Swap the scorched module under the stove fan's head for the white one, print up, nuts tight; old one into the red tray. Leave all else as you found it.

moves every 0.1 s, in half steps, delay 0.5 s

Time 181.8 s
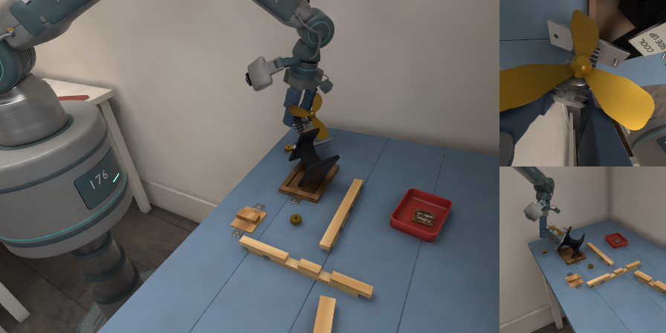C535 R511613454472596505425481437040e451497435

hold
hold
R498494501502500501500
R500490500504500501500
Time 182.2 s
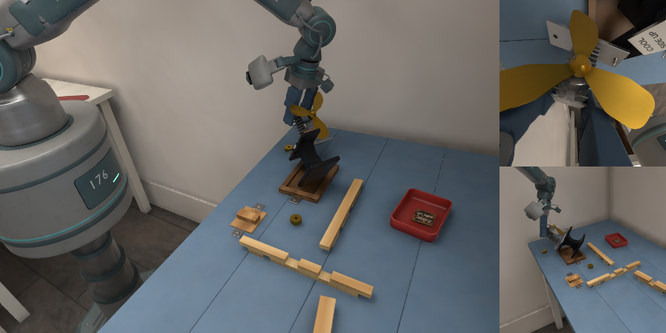C535 R511612454471596507424482438040e451497434

R500488500506502500500
R500486500507502502500
R500484500507502502500
R502484499509504502500
R504480499511504503500
R504478501512504505500
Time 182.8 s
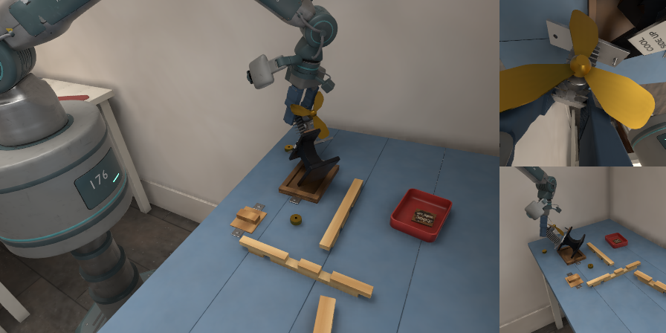C535 R511611454471595508424482438040e452497434

R504478501512506505500
R505476497513506503500
R510472491518508504500
R517468485520512505500
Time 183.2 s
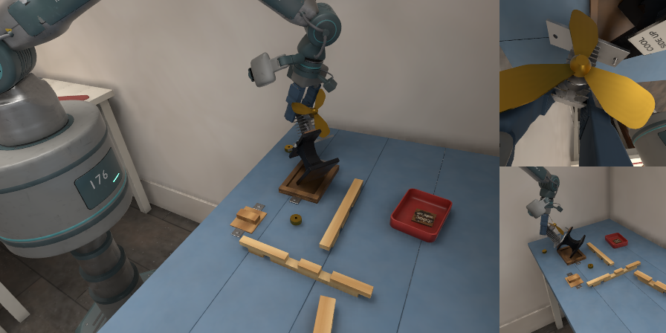C535 R512609454469594515423484438040e452497432

R520472482521512507500
R520472482520510505500
R514476484519508503500
R510478485517508502500
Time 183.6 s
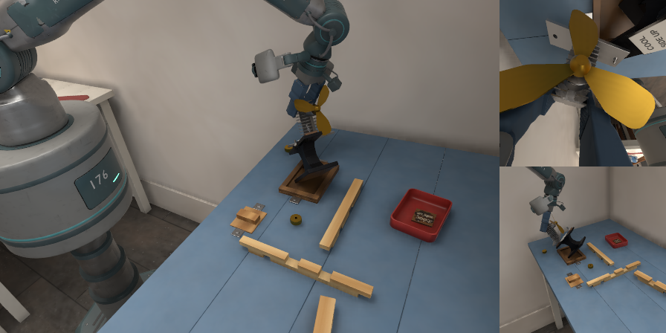C535 R513605454466591525421487440040e453498428

R509482487513508503500
R507486488511506501500
R504490491508504500500
R502490493508504500500
